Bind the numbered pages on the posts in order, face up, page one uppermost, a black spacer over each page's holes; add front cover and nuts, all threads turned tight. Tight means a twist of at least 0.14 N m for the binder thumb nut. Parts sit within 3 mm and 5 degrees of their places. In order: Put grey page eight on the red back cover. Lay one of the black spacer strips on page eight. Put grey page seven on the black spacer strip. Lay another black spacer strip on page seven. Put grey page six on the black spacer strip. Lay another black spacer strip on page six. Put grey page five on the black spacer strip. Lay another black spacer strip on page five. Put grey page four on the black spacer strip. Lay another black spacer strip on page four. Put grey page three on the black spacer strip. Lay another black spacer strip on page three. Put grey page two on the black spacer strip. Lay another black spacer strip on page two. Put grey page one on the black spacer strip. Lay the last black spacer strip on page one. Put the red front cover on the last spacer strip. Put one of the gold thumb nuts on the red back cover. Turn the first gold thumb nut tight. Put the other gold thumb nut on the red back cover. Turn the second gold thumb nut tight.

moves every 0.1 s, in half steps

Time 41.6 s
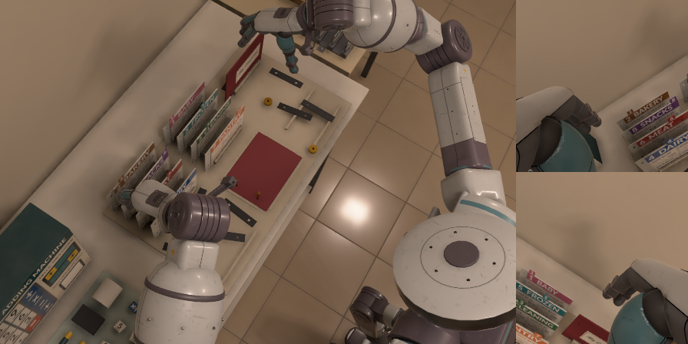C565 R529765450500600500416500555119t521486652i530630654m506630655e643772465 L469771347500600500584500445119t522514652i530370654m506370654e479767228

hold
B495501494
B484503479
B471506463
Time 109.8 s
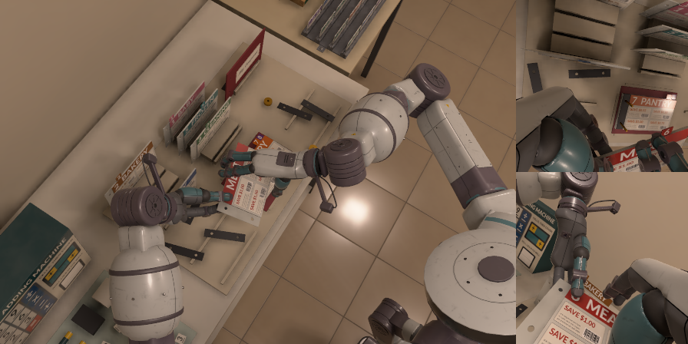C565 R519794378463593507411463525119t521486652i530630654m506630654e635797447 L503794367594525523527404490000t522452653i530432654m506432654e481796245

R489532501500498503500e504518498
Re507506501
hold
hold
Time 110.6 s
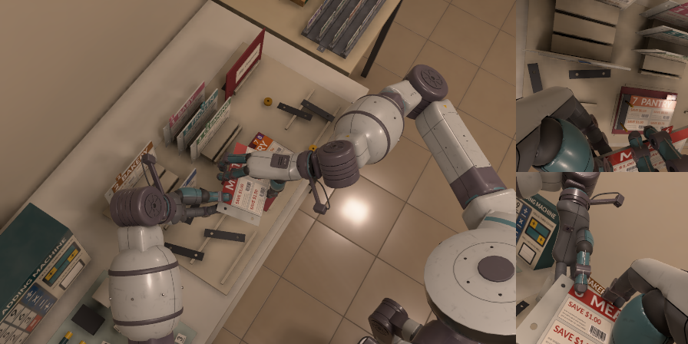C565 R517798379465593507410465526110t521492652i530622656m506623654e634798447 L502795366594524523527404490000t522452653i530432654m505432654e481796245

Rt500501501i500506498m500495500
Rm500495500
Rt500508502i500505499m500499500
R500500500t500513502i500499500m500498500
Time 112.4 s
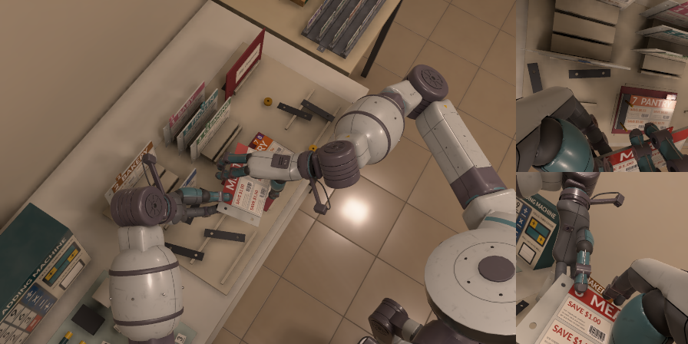C565 R517798379465593507410464526119t521485651i530629654m506630654e635798447 L503794367594524523527404490000t522452653i530432654m505432654e481796245

Ri500502499
hold
Rt500507502i500498501m500497501
R499502501497498500500t500510501i500497500m500494500
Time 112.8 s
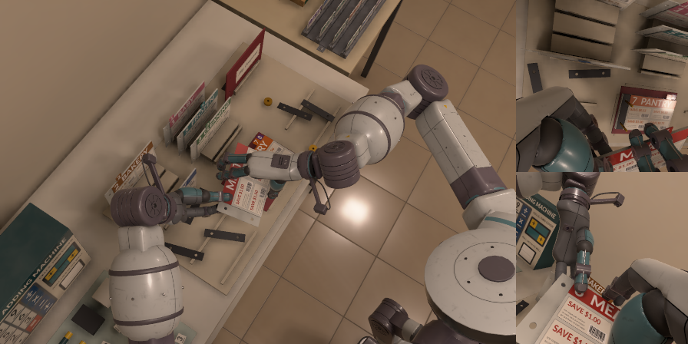C565 R517798379465593507410464526118t521489653i530626655m506629655e635798447 L503794367594524523527404490000t522452653i530432654m505432654e481796245

R499504501494498500500i500494500m500491500
Rt501500500i500491500m500490500
Ri500501499m500495500
Rt500499501i500503500m500495500
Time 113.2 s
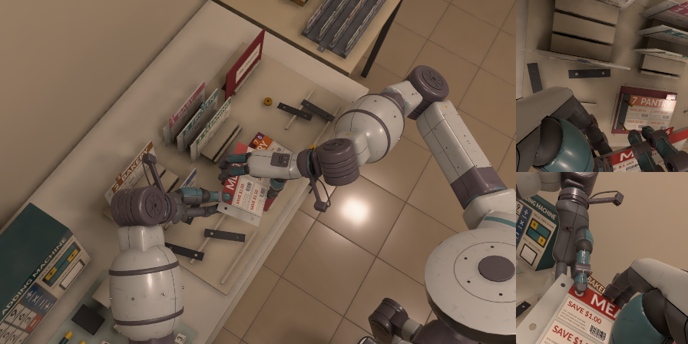C565 R517799379465594504410465526110t522490653i530621654m506619654e635799447 L503794367594525523527404490000t522452653i530432654m505432654e481796245

Rt499507501i500498500m499500500
Rt499513502i500493501m500499500
Rt500516502i500490501m500497500
Rm500495500
hold
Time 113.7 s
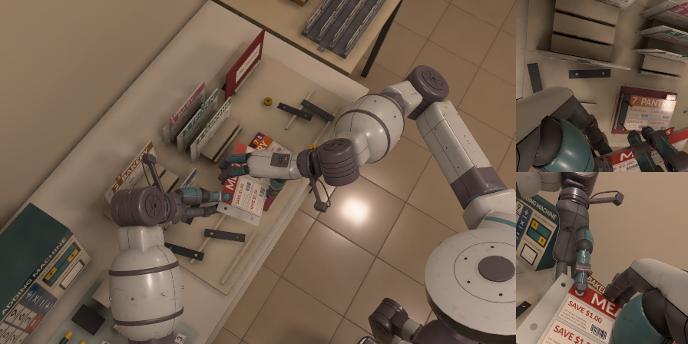C565 R517799379465594504410465526105t521495653i530620654m506620654e635799447 L503794367594525523527404490000t522452653i530432654m505432654e481796245

Lt500491497i500506498m501503499
L500500500t500497499i500502499m500501499
Lt500501500i500499500m499500500
L497500500m500499500
L493498499t500501500i500499500m500499500
L473492491500500503500i500499500m500499500
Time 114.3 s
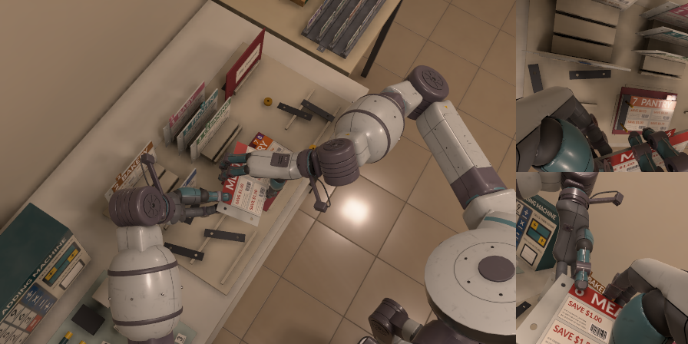C565 R517799379465594504410465526104t521495653i530620654m506619654e635799447 L502794366594524523527404490004t521454653i530430654m505430655e481796245

L450486484503502508500t500503500i500497500m500497500
L442484480508504518500t500506500i500494500m500494500
R500502503 L451488480511506529500i500495500e500476479
R508516518498506493500 L465490482513508533500
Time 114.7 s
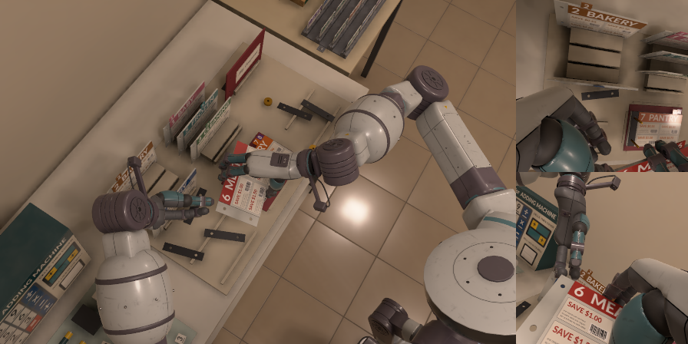C565 R517799379465594504410466526104t521495653i530620654m506619654e636799447 L490792362590538521541411482015t521460653i530425654m505424655e481793243

R516530536495512487500 L475492483514508535500
R521546557495516482500 L478494483514508535500
R526556569493520478500e537504509 L479494484514508535500
R528560574492522476500e536504508 L479496484514508535500
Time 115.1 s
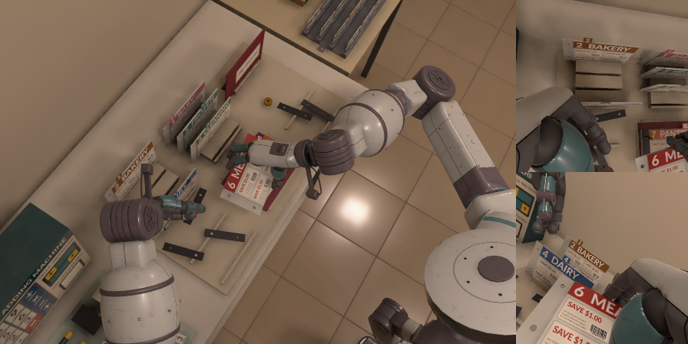C565 R522808390477597503410478537104t521495653i530620654m506619654e641801448 L485792359581555521559424472016t521460653i530424654m505424655e482790237

R528560574493524478500e531506507 L481496483514508535500
R528562571495524476500 L482496481514508535500
R525558568493520478500 L482496481514508535500
R518552549495514485500 L482496484514508535500
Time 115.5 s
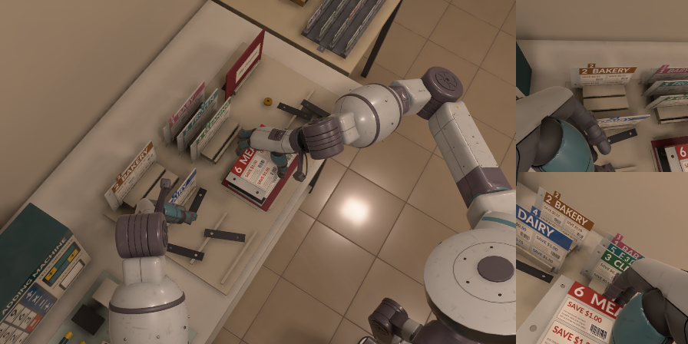C565 R529823406495600499416497554104t521495653i530620654m506619654e648803450 L480791355564573524575448459016t521460653i530424654m505424655e483789229

R511542529498508490500 L482498484514508535500e511496456
R505524510 L482498481514506535500
R501506501501502499500 L483496480514506535500
L483498480513508533500
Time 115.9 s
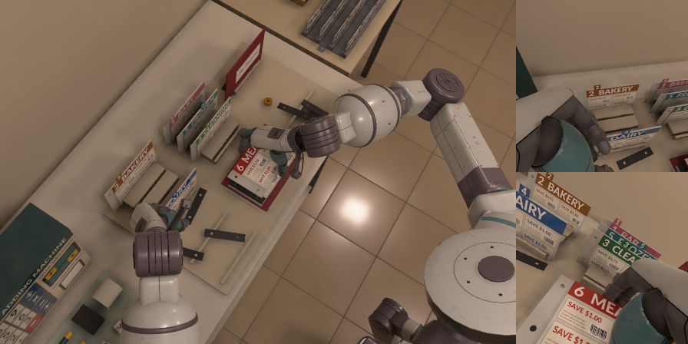C565 R530827409498600499417499556104t521495653i530620654m506619654e650805450 L475791351544585529583474451016t521460653i530424654m505424655e485789219

L484502482513508531500
L487512488511506524500
L491520492508504515500
L496516496503502508500
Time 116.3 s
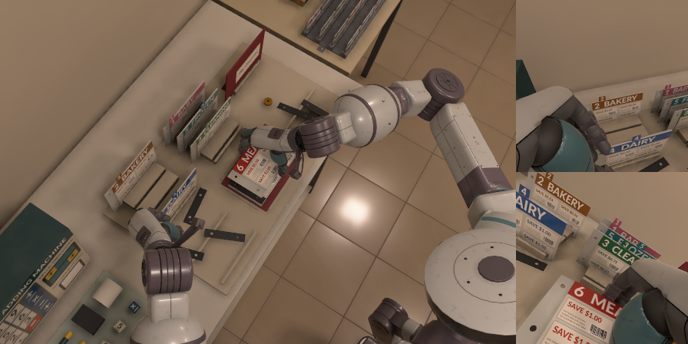C565 R530827409498600499417499556104t521495653i530620654m506619654e649805450 L472794349532589533584490446016t521460653i530424654m505424655e488791211

hold
Rt501512502i499491502
hold
R500500500499500501500
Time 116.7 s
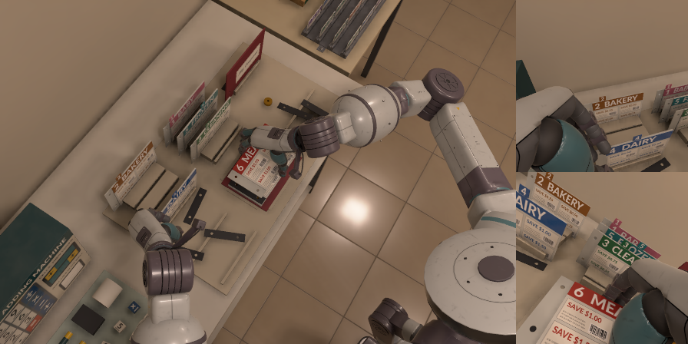C565 R530827409498600499417499556104t521495653i529620655m506619654e649805450 L472794349531589534584491446016t521460653i530424654m505424655e488791210

R506502500494500503500
R510504501492500506500
R507504501493500505500
R503506500
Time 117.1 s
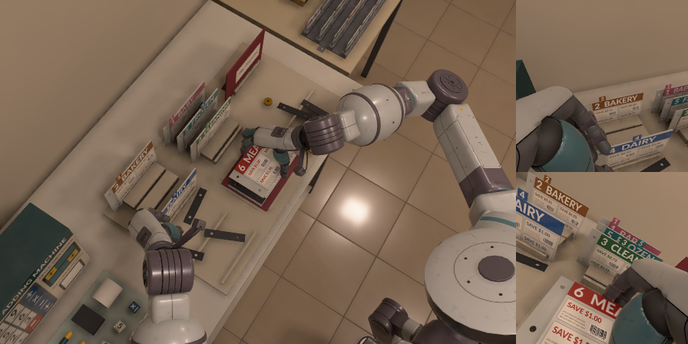C565 R531828409495600495417499556104t521495653i529620655m506619654e653807450 L472794349531589534584491446016t521460653i530424654m505424655e488791210

R500510500499500501500
R499512499
R500512500
R500512500
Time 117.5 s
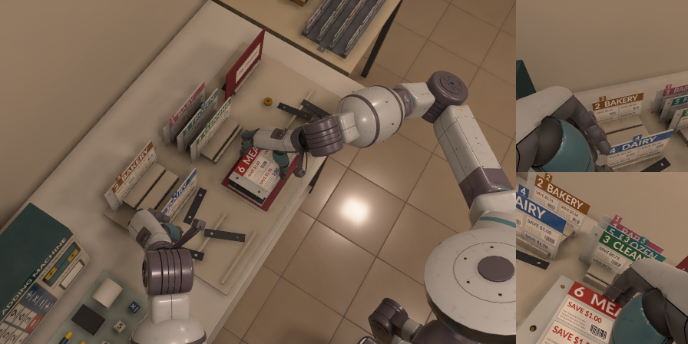C565 R531830408495600494417499556104t521495653i529620655m506619654e654808450 L472794349531589534584491446016t521460653i530424654m505424655e488791210

R500516503
R500516503
R500512500
R501506496e501496501
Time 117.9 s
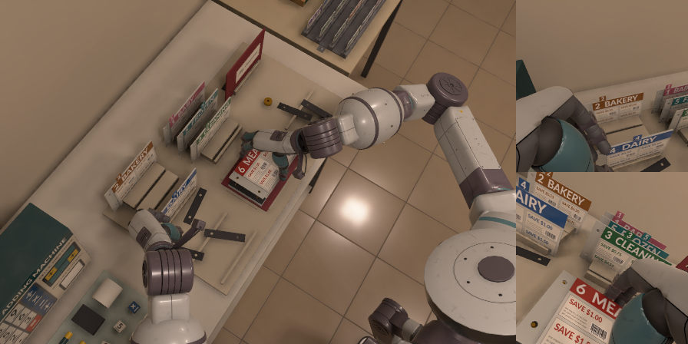C565 R531833408495600494417499556104t522494653i529620655m506619654e655810450 L472794349531589534584491446016t521460653i530424654m505424655e488791210

R500508497t499512501m501497500
R499510501
R500510503
hold
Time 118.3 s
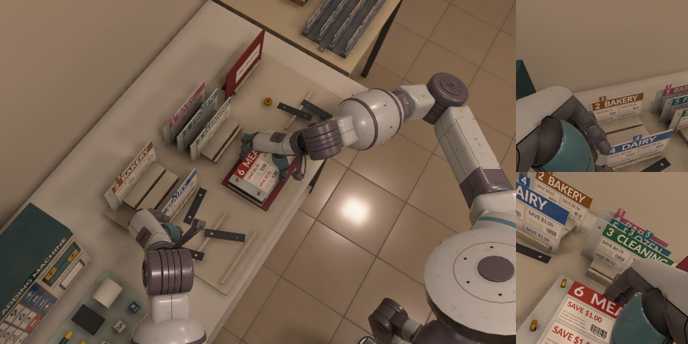C565 R531835408495600494417499556103t521495653i529620655m507618654e655810450 L472794349531589534584491446016t521460653i530424654m505424655e488791210

hold
hold
R500516500
R500530500
R500526500
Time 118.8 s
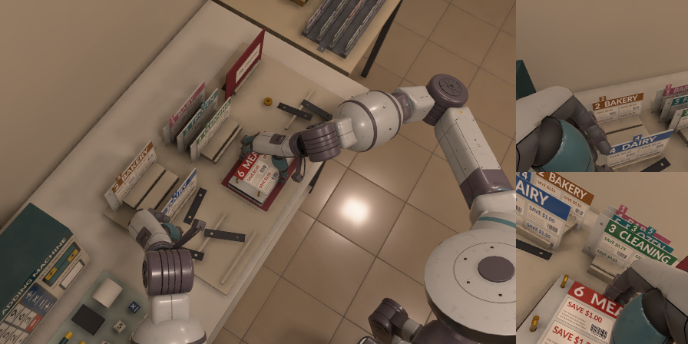C565 R531838408495600494417499556104t521495653i529620655m507618654e656812449 L472794349531589534584491446016t521460653i530424654m505424655e488791210

hold
hold
Rt501512502m499497501
Rt501509502i500494501 L499502504
Rt500503501i500498500m500499500 L500504527
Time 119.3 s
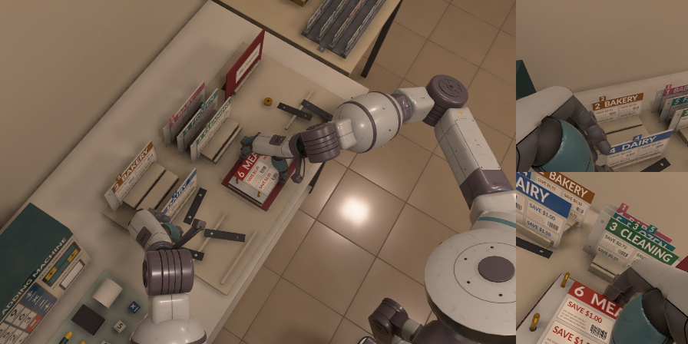C565 R531839408495600494417499556105t521494653i529620655m506619655e656812449 L472794349531589534584491446016t521460653i530424654m505424655e488792210

R500504500t499500500i500501500m501500500 L503506554
Rt500499500m501501500 L504510582e477500573
R500502503i500501500m500501500 L506512597e476500586
R500500500m500502500 L508512604e478502593
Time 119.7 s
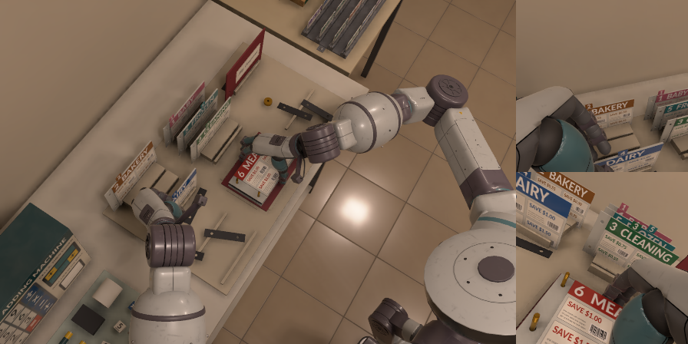C565 R531839408495600495417499556108t521492653i529621655m507619654e656812449 L473796362532589533583491446016t521460653i530424654m505424655e484792225

R500494500t500498500i500502501m500504500 L507512606e482504594
R504472504t500495499i500503500m500509500 L507512606
R512450516i500505499m499508500 L507512603
R535454542501500499500t500498500m499504500e542468511 L507510603
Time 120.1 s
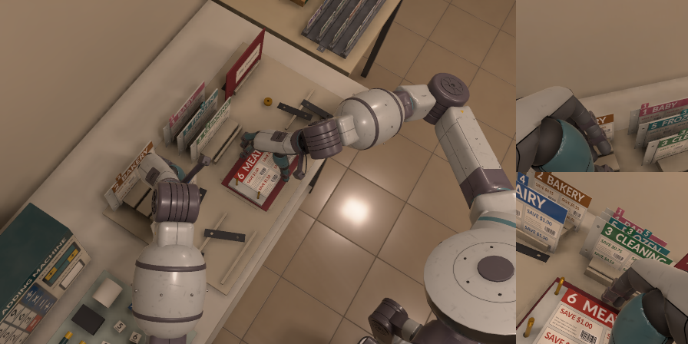C565 R532835409495600494417499556116t521488652i529623656m507627655e656809450 L474799384532589533583490446016t521460653i530424654m505424655e481793246

R557470568503500497500e578470512 L508510604
R571482583e598478508 L510512606
R574486586501498499500e601482502 L508510607
R572488584503498497500e596482498 L507512603
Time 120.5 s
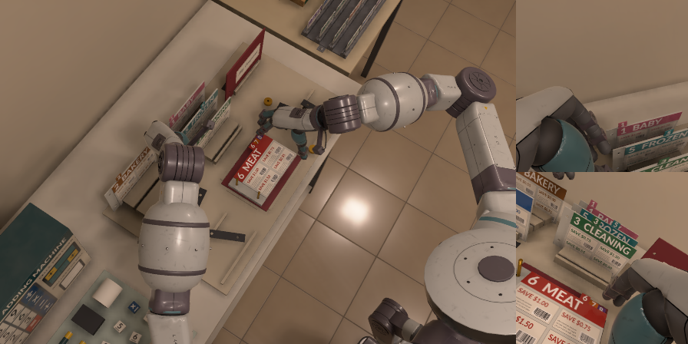C565 R546829426497600496417499556119t521487652i529627654m506629654e675804451 L476801410532589533583490445016t521460653i530424654m505424655e482793268

R569486584e595480494 L503512595
R571486586503500497500e587480490 L502520569
R571486586503500497500e584482487 L502524542
R569486582503498497500e579482485 L501518517
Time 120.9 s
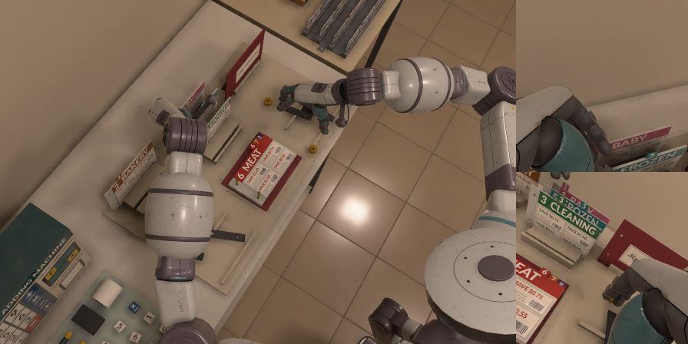C565 R562826444499600498417500555119t521487652i529627654m506629654e694800449 L477805425532589533583490446016t521460653i530424654m505424655e484793282

R566490576e574482484
R550504558501500499500
R530520535 L500500500501500501500
R511518515t501501500
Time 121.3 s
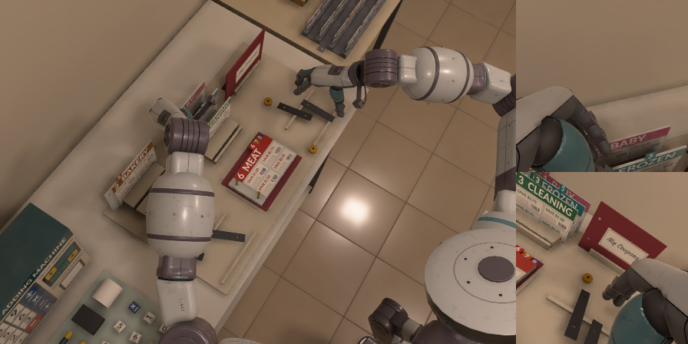C565 R573826457500600499416500555119t521487652i529627654m506629654e707798446 L478806426531589534584491446016t521460653i530424654m505424655e484794282

R502508504
L499500499
hold
Rt500505501i501499500m500498500 L500502500
